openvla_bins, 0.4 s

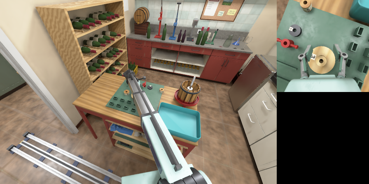R 42 -18 1076, 55 59 59, 4 69 -72, 64. Base. Camera 828, 0 -73 -69

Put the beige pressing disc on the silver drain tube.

100 134 139 128 128 128 171 128 128 128
